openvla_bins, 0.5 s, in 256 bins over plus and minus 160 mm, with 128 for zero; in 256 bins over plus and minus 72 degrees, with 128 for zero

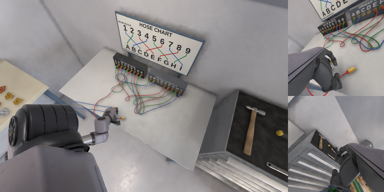R 371 462 434, 49 31 82, 64 -76 -10, 12, tips 16 27 109, 23 66 110, 5 44 74, -11 40 66, -27 37 59. L -200 150 877, 12 46 88, 7 88 -47, 12, tips 16 -28 108, 23 -66 110, 5 -43 74, -11 -40 66, -27 -38 59. Base. Head 59 62. Camera 896, 0 -47 -88

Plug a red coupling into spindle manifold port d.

128 128 128 128 128 128 33 128 128 128 128 128 128 128 128 128 128 128 128 128 128 128 128 128 131 128 128 128 32 128 128 128 128 128 128 128 128 128 128 128 128 128 128 128 128 128 128 128 128
